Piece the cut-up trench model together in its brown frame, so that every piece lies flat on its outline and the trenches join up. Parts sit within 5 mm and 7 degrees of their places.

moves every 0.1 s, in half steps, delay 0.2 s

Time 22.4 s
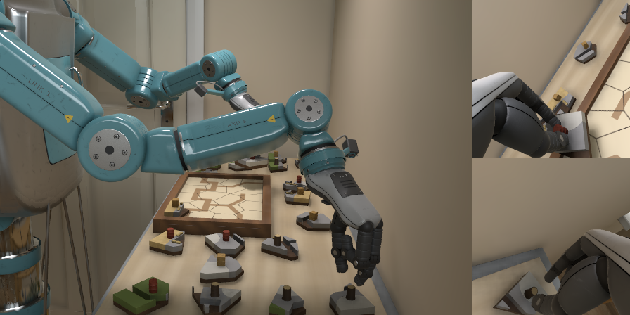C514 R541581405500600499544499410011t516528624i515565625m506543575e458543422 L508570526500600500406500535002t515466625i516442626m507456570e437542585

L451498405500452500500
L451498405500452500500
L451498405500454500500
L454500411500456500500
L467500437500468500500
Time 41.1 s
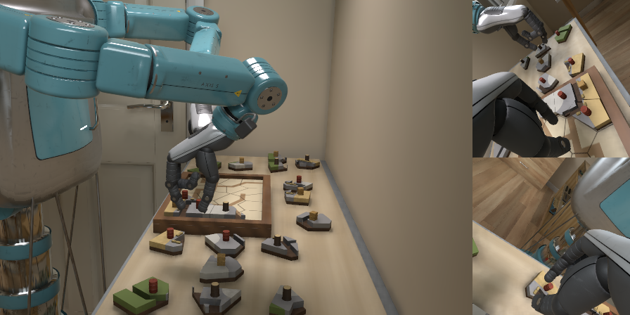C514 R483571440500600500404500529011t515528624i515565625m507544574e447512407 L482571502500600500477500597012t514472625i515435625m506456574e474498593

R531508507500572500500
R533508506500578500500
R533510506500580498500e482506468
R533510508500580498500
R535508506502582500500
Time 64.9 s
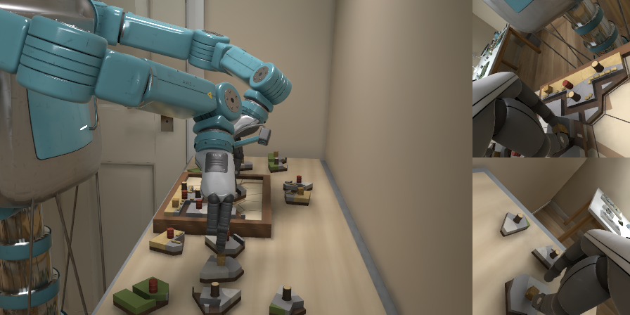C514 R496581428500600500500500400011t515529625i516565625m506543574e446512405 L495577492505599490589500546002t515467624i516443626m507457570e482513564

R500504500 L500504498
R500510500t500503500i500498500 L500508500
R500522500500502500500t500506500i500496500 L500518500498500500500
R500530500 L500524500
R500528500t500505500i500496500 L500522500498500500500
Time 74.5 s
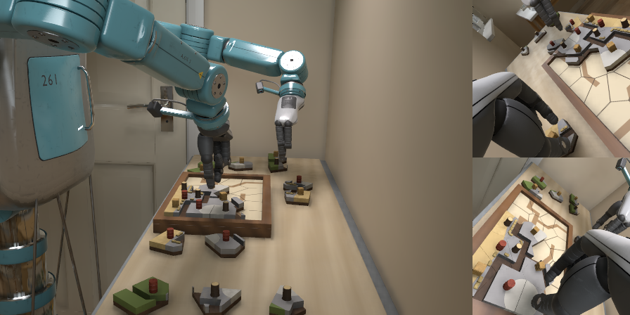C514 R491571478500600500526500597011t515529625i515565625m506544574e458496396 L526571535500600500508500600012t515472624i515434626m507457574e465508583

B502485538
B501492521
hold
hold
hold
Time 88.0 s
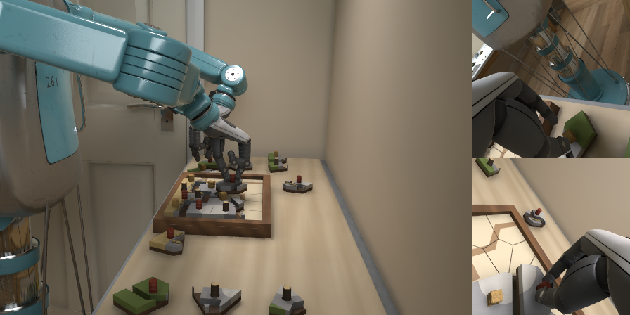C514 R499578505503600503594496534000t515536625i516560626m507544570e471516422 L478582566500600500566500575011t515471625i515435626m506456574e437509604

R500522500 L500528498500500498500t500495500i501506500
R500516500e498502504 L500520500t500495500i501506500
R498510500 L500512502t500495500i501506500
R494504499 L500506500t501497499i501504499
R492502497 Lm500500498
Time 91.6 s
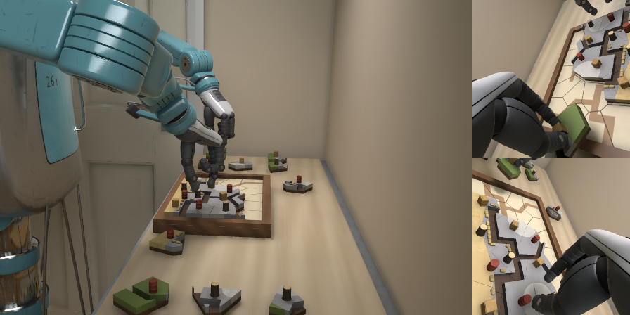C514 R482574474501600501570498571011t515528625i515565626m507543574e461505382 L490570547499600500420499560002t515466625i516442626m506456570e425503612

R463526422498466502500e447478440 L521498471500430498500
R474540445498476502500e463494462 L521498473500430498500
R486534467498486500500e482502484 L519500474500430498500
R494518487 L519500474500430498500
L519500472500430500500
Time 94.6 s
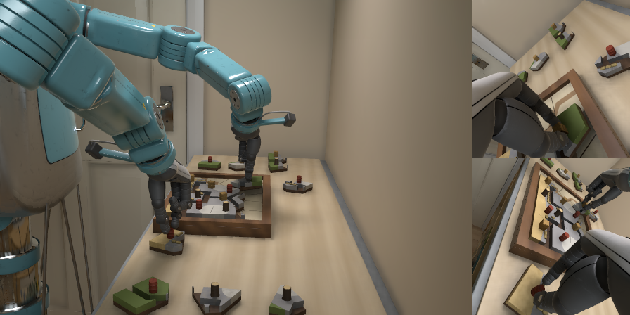C514 R472586453500600500545500589003t515533625i516559626m507543574e449504369 L508581520499600502510502400002t515466625i516442626m506456570e466512546

Rt501504499i501495498m500500499 L499504494
Rm500500497
R500504498 L500500498
Rt501504499m500500497 L500500498
R500500498
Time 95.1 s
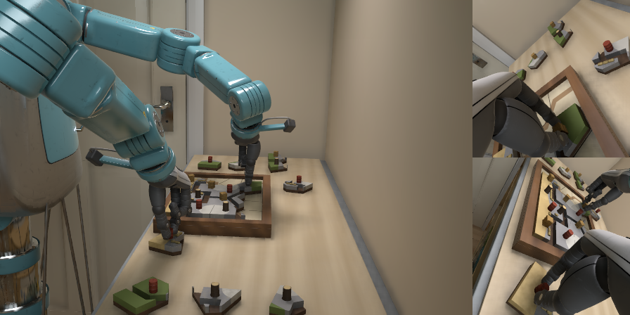C514 R472588453500600500545500589002t515533625i516557626m507543572e449505369 L508583520500600502510502401002t515466625i516442626m506456570e465513544

R500486498
R500468500
R500450500
R500444500
R498454500
R498470500
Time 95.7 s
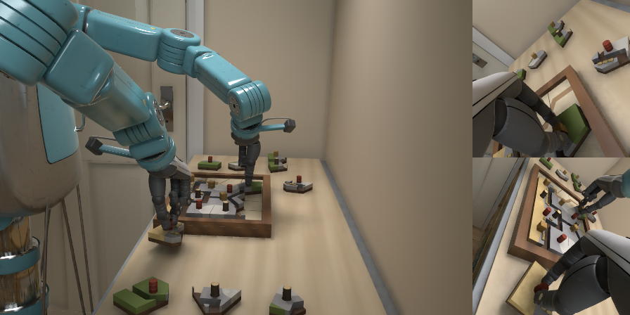C514 R472580453500600500545500589002t515533625i516557626m507543570e448499367 L508583519500600502510502400002t515465625i516442626m506456570e465513544

R500486500
hold
hold
R501490510500498500500e509490507 L500502500t501497499i500503499
R503478524500496500500e520482518 Lt500499500i500501500
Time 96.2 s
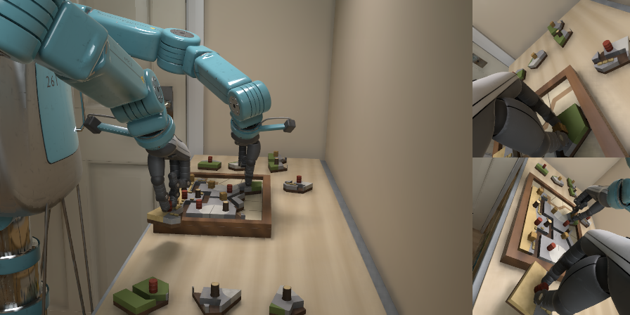C514 R472575453500600500545500589002t515533625i516557626m507543570e447497366 L508583519500600502510502400002t515465625i516442626m506456570e465513544

R504474554500492500500e541484538 L500502500t500501500i500499500
R505478582500488500500e562488567 L500500500
R506488602500486500500 L500486500t500502500i500498500
R507494612500484500500 L500470500t500503500i500497500
R505498616500484500500 L500458502t500505500i499495500
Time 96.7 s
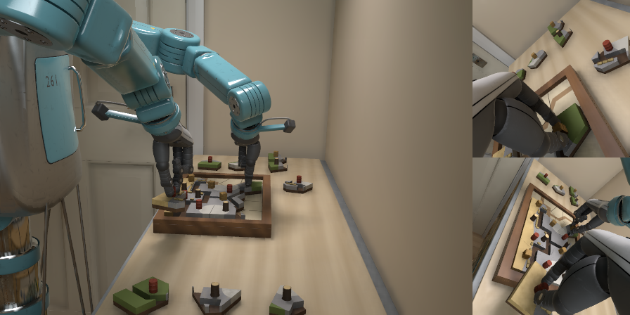C514 R473570466500600500539500592002t515533625i516557626m507543570e460494380 L508583519500600502510502400003t515466625i516441626m506456570e466513544

R505500616500484498500e551502611 L501456508500502502500i499494500m500500502
R505500614500484498500e541496610 L507470529500504502500
R505498614502484500500e531496611 L514490555500506500500i499498500m500500502e499482546
R507500614500484500500 L522500584500510500500i500500499m500500502e495484565
R507498616500484498500 L526498602498512500500m500500502e489482578
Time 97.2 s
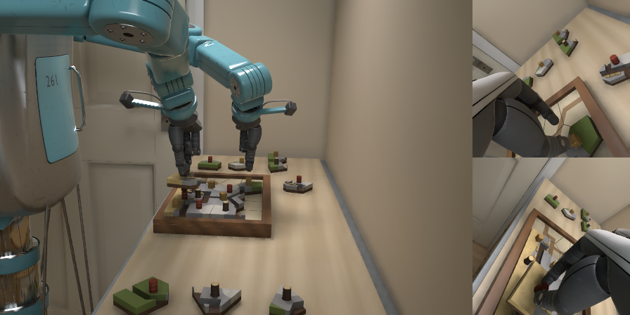C514 R475570497500600499525501597002t515533625i516557626m507543570e473494410 L509574523499600502508502400011t515471625i515434626m506456571e466507551

R505500616502484498500 L527500610498512500500m500500502e483486580
R507500612502484500500 L527500612500514498500e481486577
R508506604500486500500e486552588 L527500612500514500500e478488571
R506514590500488498500e480578573 L527500612500514500500e475490565
R503530560502492498500e479578549 L529500611500512500500e474492557
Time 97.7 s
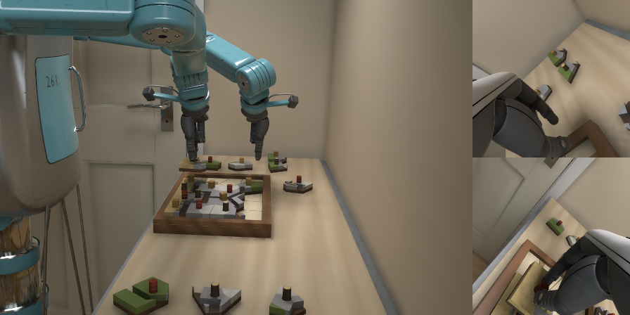C514 R477570527500600498510502599002t515533625i516557626m507543570e473499438 L516574551499600501496501400011t515472625i516435625m506456574e462503571

R503538530502496498500e483562526 L529500611500512498500e476492551
R503530510e489542509 L527500610500514498500
Re494524501 L527500610500514500500
L527500612500512500500
R502500498 L527502612500512498500
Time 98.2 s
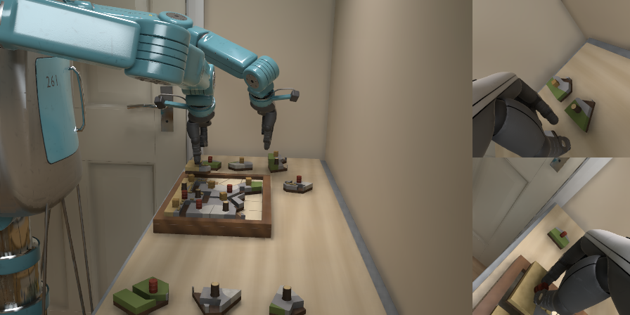C514 R477576539501600499505501600002t515533625i516557626m507543570e469513446 L523574581500600501484501401011t515472625i516435625m506456574e456502584

L526514604498512498500
L523528592500512500500
L517534562500508500500
L510532531500504498500
L505520509
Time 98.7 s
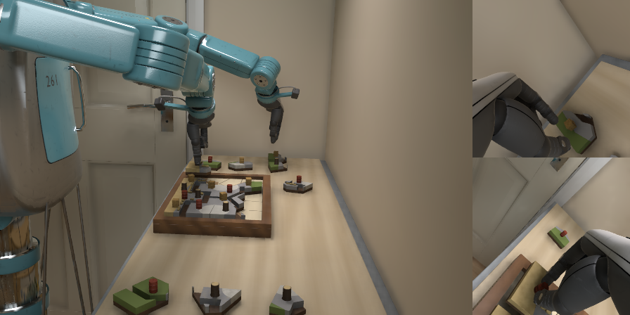C514 R478577539501600499505501600002t515533625i516557626m507543570e469513445 L530578608499600500474500404011t515472625i516435625m506456574e454507586

hold
hold
hold
L500500500
R500502500
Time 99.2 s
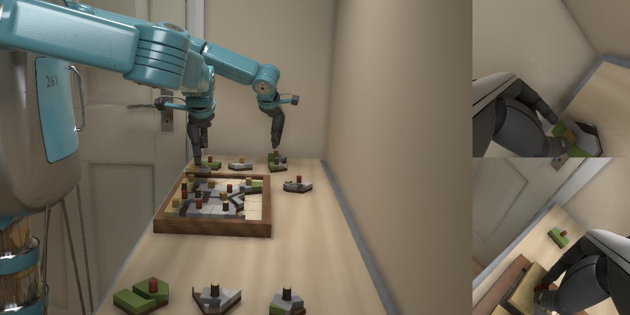C514 R478577539501600499505501600002t515533625i516557626m507543570e469513445 L531581610500600500473500404011t515472625i516435625m506456574e454509585

R500504500 L500504500
R500508500e496516500 L500510500t500496500i500502500
R500512500e494524499 L500522498t500494500i500504500
R500514498e496522498 L500530498
R500510496e498516496 L500528500t500495500i500504500
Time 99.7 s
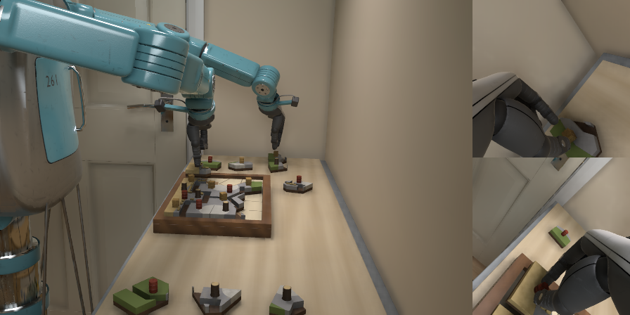C514 R478578539501600499505501600002t515533625i516557626m507543570e468516445 L531583610500600500473500404008t515469625i516436625m506456574e455510584

R502504496e497514494 L500520500502500500500t500495500i500504500
R500500496e498512496 L500512500t500495499i500504500
Re496514496 Lt500499500i500501500
R500502500 Lt500497499i500503499m500500499
R500506500e494516501 Lm500500497
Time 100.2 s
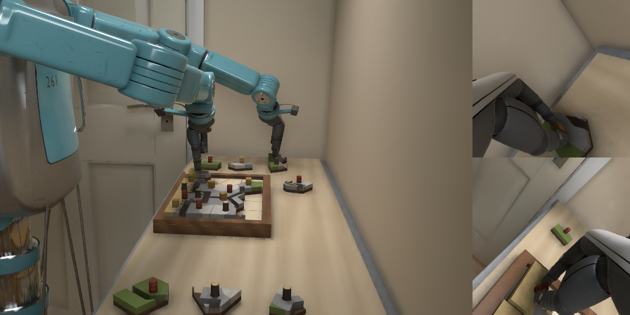C514 R478579538501600499505501600002t515533625i516557626m507543570e467520444 L531588610500600501473501404001t515464625i516440626m506456574e455513581

R500512500t502504499i500496499m500500499 L500500500t500495499i500504499
R500514500 L500496500m500500497
R500510500 L500480500
R498506500 L500462500
R496504500 L500446500
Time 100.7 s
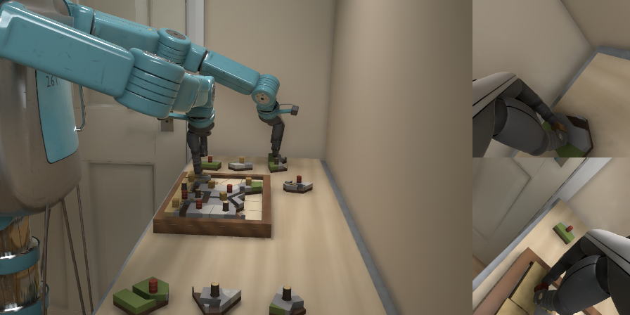C514 R478582538501600499505501600002t516534625i516557626m507543570e466523444 L531586610500600501473501404001t515464625i516440626m506456571e455512582

R494502501 L500444500e495460523
L500456500
L498474500
hold
L500496500
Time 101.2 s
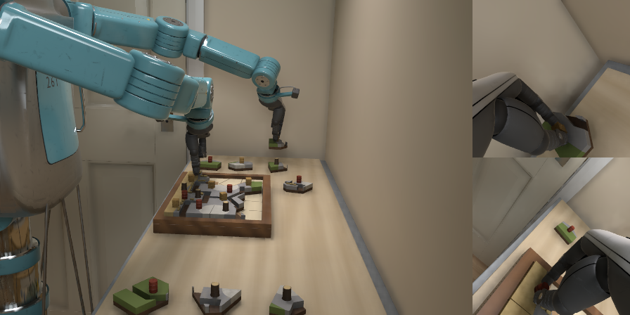C514 R477583538501600499505501600002t516534625i516557626m507543569e466523444 L531575610500600501472501404000t515463625i516440626m506456570e453504587

hold
L500500500
Rt500503499i500497499
R500502500t500501500i500499500
Rt500499500i500501500 L500498498
R500504500i500502500 L499490492500506500500
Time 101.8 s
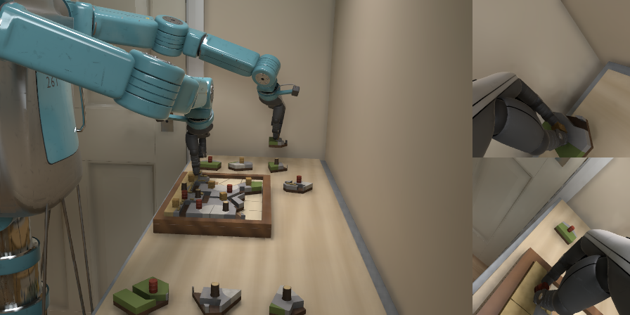C514 R477583538501600499505501600002t515533625i516557626m507543569e466523444 L531575610500600501473501404000t515463625i516440626m506456570e453504587

R500502500t501498500i500503500 L498480480500514500500
R500488498t501497500i500504500 L493476455500532500500
R500472498t500494500i499508500m500500501 L488478427500550500500
R500458498t500495500i499507500m500500502 L484486409500564500500
R501458494500504500500t499498500 L483496401498570500500e471482531
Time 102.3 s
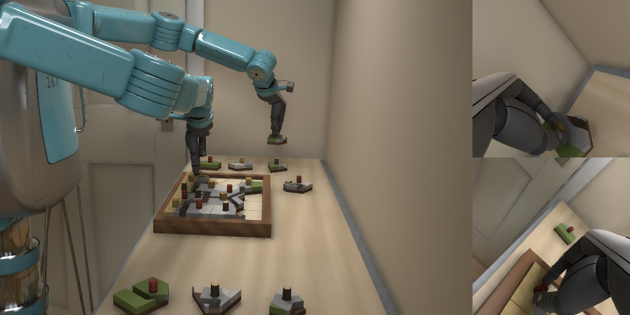C514 R477580538501600499505501600008t516530625i516561626m507543570e467522444 L529570601500600501452501412000t515463625i516440626m506456570e449500594

R509472473500520500500i500502500m500500502 L484500397498572500500
R518488448500538500500i500500499m499500502 L484500395500572500500
R527500420500558502500m499500502 L484500395500572500500
R533502402500572502500t500501500m500500502 L484500395498570500500
R534500393500578500500 L484500397498570502500e500492500
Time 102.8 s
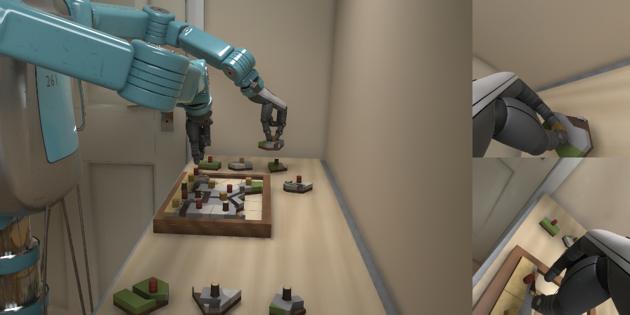C514 R480574527501600499530501595012t515527625i515565625m506543573e469520432 L525570574501600501408501460000t515463625i516440626m506456570e443497600

R534500393500580500500m500500501 L484500397498572502500e511488491
R534500393500582500500 L484500397500572500500e513490488
R536500391500582500500e490512445 L482500399500570500500e518492482
R536502391498580500500e488508451 L482500399498570500500e525490475
R536502391498580502500e485510459 L484500397498572500500
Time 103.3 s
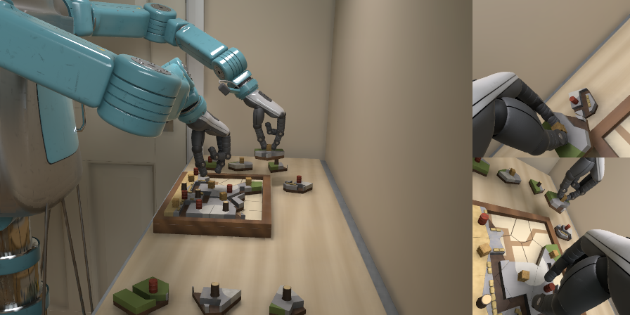C514 R489574499500600500586500550011t515528625i515566625m506543574e467525412 L520570546501600501403500525000t515463625i516440626m506456570e446495598

R534502391498580502500e486512463 L484500397498572500500
R534502391498580500500e486510467 L484500399500572500500
R536502391498582500500e487510471 L484500399500572500500
R536502391498582500500e487508475 L484500397500572500500
R534502391498580500500e489508477 L482502397500572500500
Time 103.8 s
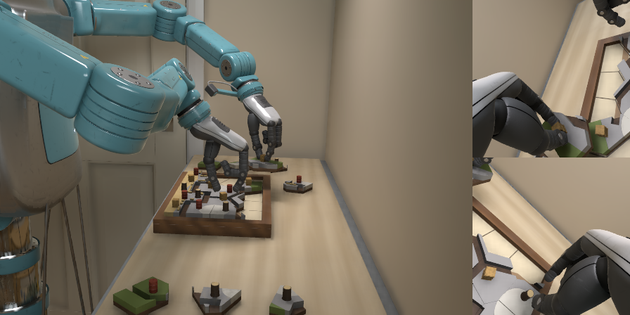C514 R498574470500600500598500479011t515528625i515566625m506543574e463527402 L516570519500600500438500579000t515463625i516440626m506456570e455496586

R534502391498580500500e490506479 L482500397498572500500
R534502393500580502500e494498481 L484500397498572500500
R534502393500580500500e504472479 L484500399498572498500
R534500393498580500500e511452477 L486510409500564498500
R536500391498580500500e516442480 L487518425500552498500
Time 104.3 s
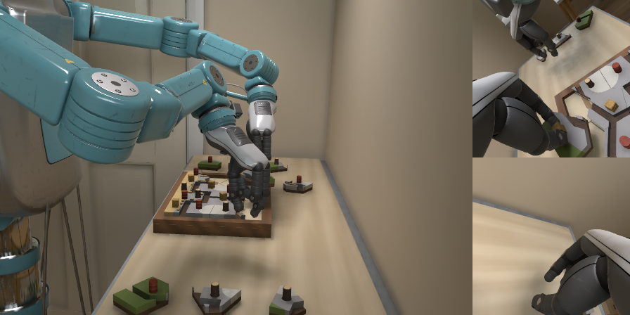C514 R507574441499600501558501419011t515528625i515566625m506543574e461526396 L511570491500600499500501600000t515463625i516440626m506456570e464507564

R536500391498580500500e514442484 L493530453500534500500
R534502393500578500500e513446490 L497536478500516500500
R531514402500574500500e510466503 L499526494
R528526414498564500500e508494515 L500510500500502498500
R521532439498544498500
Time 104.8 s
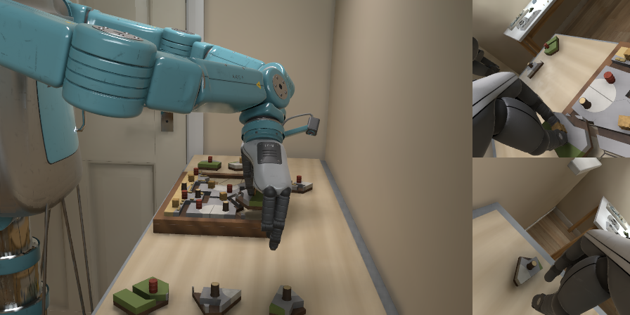C514 R516575412499600501489501401011t515528625i515566625m506543574e465513393 L509577480499600498527502596000t515463625i516440626m506456570e465513545

R510530467500524498500
R505518487500510500500
hold
hold
hold
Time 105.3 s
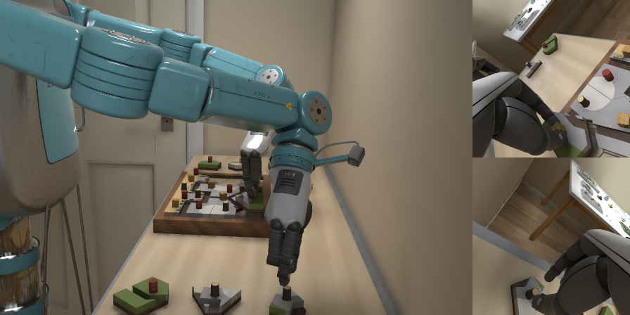C514 R519581404499600500467500406011t515528625i515566625m506543574e466515396 L509577480500600498527502596000t515463625i516440626m506456570e465513546

L500504500
L500510500502500502500
L500512500
L498512500
L496508502500498500500
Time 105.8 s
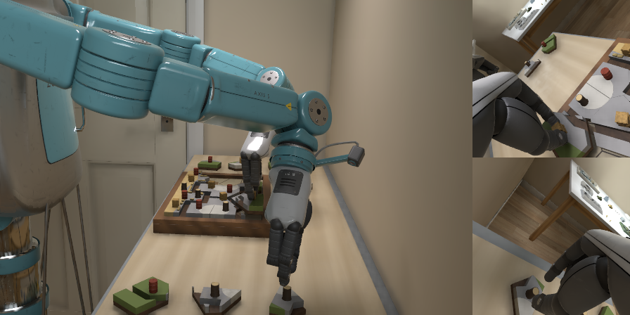C514 R519581404499600500467500406011t515528625i515566625m506543574e466515396 L509579480499600499527501596000t515463625i516440626m506456570e465514544

L496504504
L496500504
L498500502
L500504500
L500508500
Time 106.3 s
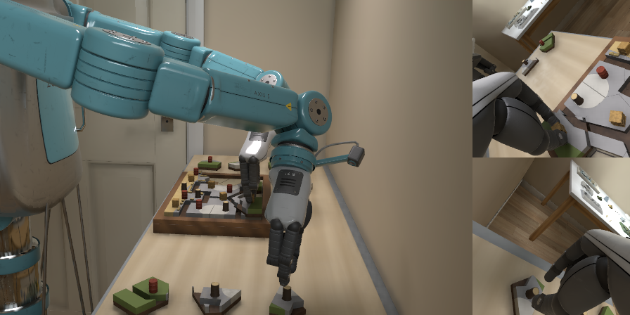C514 R519581404499600500467500406011t515528625i515566625m506543574e466515396 L508580481499600499526501596000t515463625i515440626m506456570e465514546

L500512500
L500514500
L498510498
L500504498
L500502498
